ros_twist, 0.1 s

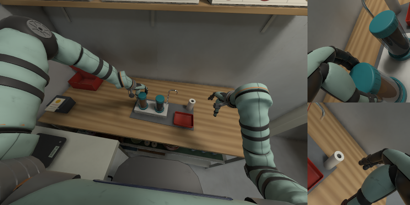R 414 -249 254, 0 0 -100, 100 0 0, 81, tips 13 -10 103, 18 89 104, 3 90 105. L 523 133 166, -1 -1 -100, -74 67 0, 52, tips 12 -7 105, 18 -71 106, 3 -71 106. Base. Head 6 50. Camera 89 9 668, 61 7 -79, 10 -99 0

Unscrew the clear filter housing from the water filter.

right_twist: {linear: {x: 0.001, y: -0.005, z: -0.002}, angular: {x: 0.00, y: 0.00, z: 0.00}}
right_gripper: {position: 0.081}
right_thumb: {thumb_x: 0.000, thumb_y: 0.000, thumb_z: 0.000}
right_index: {index_x: 0.000, index_y: 0.000, index_z: 0.000}
right_middle: {middle_x: 0.000, middle_y: 0.000, middle_z: 0.000}
left_twist: {linear: {x: 0.000, y: -0.005, z: 0.002}, angular: {x: 0.08, y: -0.03, z: 1.99}}
left_gripper: {position: 0.035}
left_thumb: {thumb_x: 0.007, thumb_y: -0.022, thumb_z: -0.011}
left_index: {index_x: -0.004, index_y: 0.012, index_z: -0.010}
left_middle: {middle_x: -0.001, middle_y: 0.011, middle_z: -0.010}
cmd_vel: {linear: {x: 0.000, y: 0.000}, angular: {z: 0.00}}
head: {pan: 0.00, tilt: 0.00}
